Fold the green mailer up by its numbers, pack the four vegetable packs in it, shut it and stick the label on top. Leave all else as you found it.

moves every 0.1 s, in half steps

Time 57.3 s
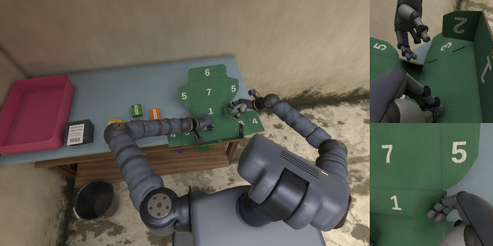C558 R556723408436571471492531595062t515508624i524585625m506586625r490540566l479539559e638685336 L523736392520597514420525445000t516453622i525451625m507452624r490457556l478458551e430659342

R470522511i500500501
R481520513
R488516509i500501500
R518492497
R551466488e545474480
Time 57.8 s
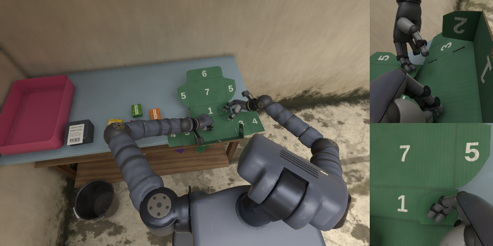C558 R551727410436571471491531595062t515508624i524585626m506585625r490540566l479539559e634686337 L523736392521597514420525445000t516453622i525451625m507452624r490457556l478458551e430659342

R574464495
R576476508
R567494523
R555504529
R533506520
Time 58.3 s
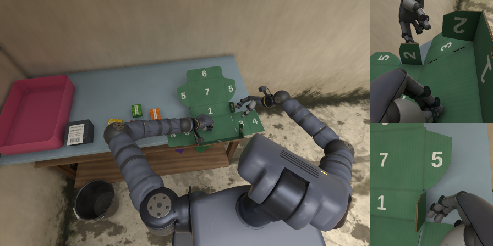C558 R569722412435571471491531595062t515508624i524585626m506585625r490540566l479539559e642681333 L523736392520597514420525445000t516453622i525451625m507452624r490457556l478458551e430659342

hold
R500502502
hold
hold
R518500491516500505500
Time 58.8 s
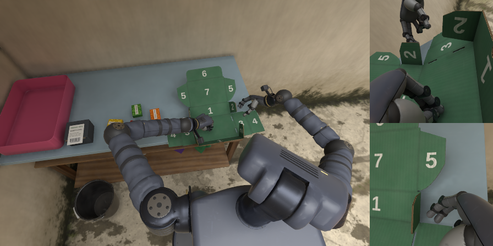C558 R570722413436571471491531595062t515508624i524585626m506585625r490540566l479539559e642681333 L523736392520597514420525445000t516453622i525451625m507452624r490457556l478458551e430659342

R535498480531500511500
R545498476537502512500
R543498476539502512500
R541500476539500512500
R539500476537500512500
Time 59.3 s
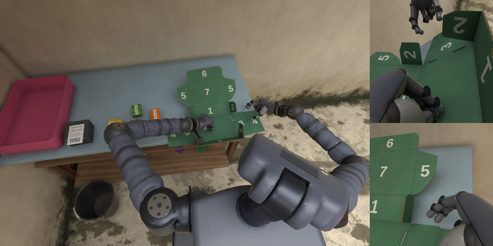C558 R579722409429570492491502600062t515508624i524585625m506585625r490540566l479539559e654684315 L523736392520597514420525445000t516453622i525451625m507452624r490457556l478458551e430659342

R537502476537500512500
R533502476537498512500
R531504477537498510500
R529506477537498510500
R525508475537496510500
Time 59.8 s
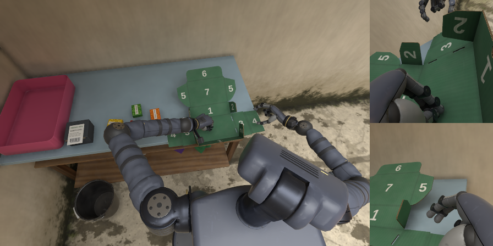C558 R589721403422561515491467594062t515508624i524585625m506585625r490540566l479539559e654694298 L523736392520597514420525445000t516453622i525451625m507452624r490457556l478458551e430659342

R523508473537494510500
R521510471539494510500
R519512471539494510500
R517512471539492510500e441552477
R515510473539492510500e449540488
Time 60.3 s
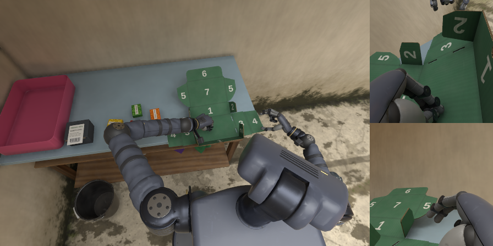C558 R595723395416546530492436576062t515508624i524585625m506585625r490540566l479539559e638713286 L523736392520597514420525445000t516453622i525451625m507452624r490457556l478458551e430659342

R513510473537492510500e452532496
R513510473536492508500e456526504
R513510473536492508500e463520512
R513514475536492508500e469516519
R509524482528494509500
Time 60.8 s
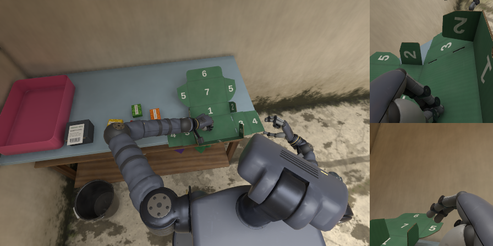C558 R598725388411527537494413549062t515508624i524585625m506585625r490540566l479539559e627719287 L523736392520597514420525445000t516452622i525451625m507452624r490457556l478458551e430659342

R504536490520494505500e469512531
R496546500510496502500e466510536
R489546513
R479530529500500500500
R476508539
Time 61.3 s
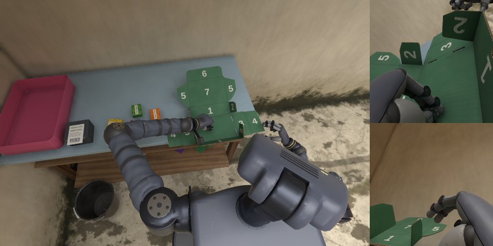C558 R598734387409519537496407537062t515508624i524585626m506585625r490540566l479539559e620721296 L523736392520597514420525445000t516452622i525451625m507452624r490457556l478458551e430659342

R479486531
R489472517
R494464506
R496460504
R492460506
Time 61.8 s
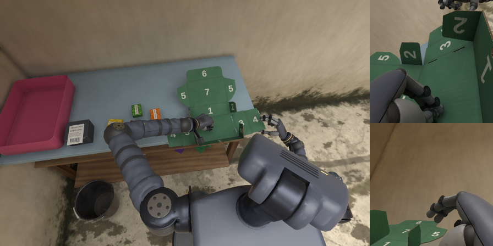C558 R594727393409519537496407537063t515507624i524585625m506585625r490540566l479539559e619722297 L523736392520597514420525445000t516452622i525451625m507452624r490457556l478458551e430659342

R488460509
R480454511t500502500
R470448511e502500494
R456446508t501503500e500502492
R448448504t501504500
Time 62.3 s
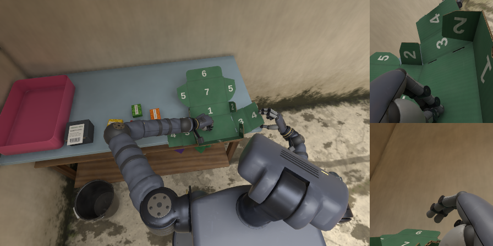C558 R587714395409519537496407537064t515506624i524585625m506585625r490540566l479539559e619722295 L523736392520597514420525445000t516453622i525451625m507452624r490457556l478458551e430659342

R440454501
R436464497
R436476495
R438486495t501502501
R444494495
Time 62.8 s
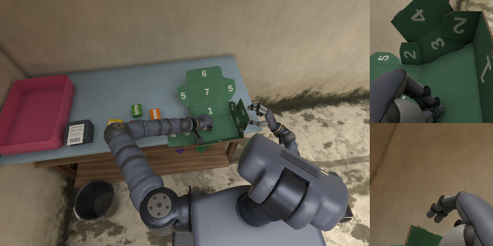C558 R571706394409519537496407537061t515509624i524585625m506585625r490540566l479539559e614724292 L523736392520597514420525445000t516452622i525451625m507452624r490457556l478458551e430659342

R444500493e480508493
R446502493e482508493
R456502494
R508500504t501500500
R567498515
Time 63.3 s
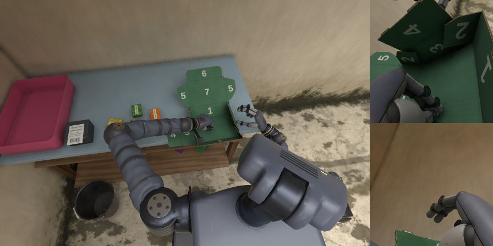C558 R561705393409519537496407537060t515510625i524585625m506585625r490540566l479539559e610726291 L523736392520597514420525445000t516452622i525451625m507452624r490457556l478458551e430659342

R597506520t501499499
R601514519t500498499e543482522
R595516520e541480524
R591512520e537480528
R585494518e537478526
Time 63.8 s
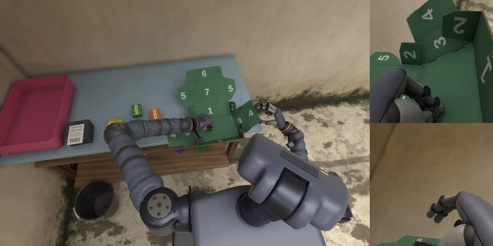C558 R584708397409519537496407537062t515508624i524585625m506585625r490540566l479539559e620721297 L523736392520597514420525445000t516452622i525451625m507452624r490457556l478458551e430659342

R577472516e539478522
R547476510
R516492503
hold
hold
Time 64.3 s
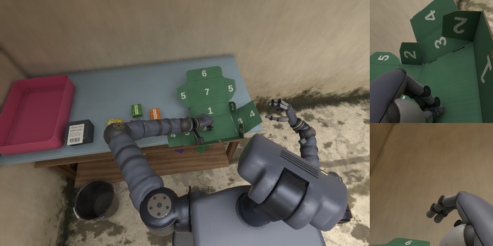C558 R598704399409519537496407537062t515508624i524585625m506585625r490540566l479539559e626718299 L523736392520597514420525445000t516452622i525451625m507452624r490457556l478458551e430659342

hold
hold
R498502502
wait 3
R495492514486506495500 L496466494500504508500t502480489i495511494m498509494
R487482529473512487500 L492420490501510516500t500500499i498497500m500494500r500502504l500501501
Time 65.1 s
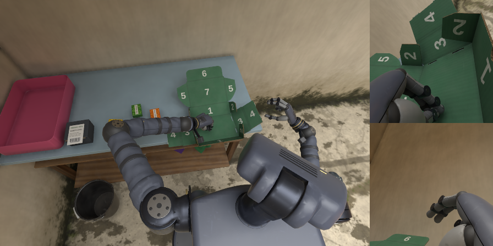C558 R597704401410522538495409541062t515508624i524585625m506585625r490540566l479539559e627718299 L523734392518597514419523446000t516452622i526451625m507452624r490457556l478458551e430656343

R486476533467514486500 L487392487505514520500t499523502i499478501m500477502r500504506l500501504
R488476533467516486500 L481400477505516520500t499526503i500474501m500477502r500502505l501502505e522342497
R486476535467516486500 L464424458505518518500t498529503i499479500m499481501r500500503
R484476537467516484500 L445448440507522518500t499516501i499488500m499488500r500500502l500500502
R474482543467514484500e574430531 L434466425507524516500r500500502l500500502e459434442
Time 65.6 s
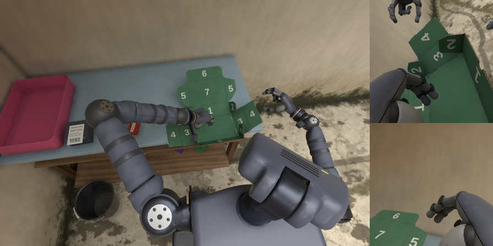C558 R593698411421548538491429570062t515508624i524585625m506585625r490540566l479539559e640708299 L513711381504598519408511463043t515482625i524424626m507425625r490460563l478460556e430621339

R466488550467512486500e566418551 L436472425507524514500r500500502e449460438
R459496560467510488500 L460486450504516508500r500500502l500500502e466478460
R451504568469506487500 L485496481r500500502e493488486
R448512579469506487500 Ll500500501
R442514583469506485500 L502502502l501501501
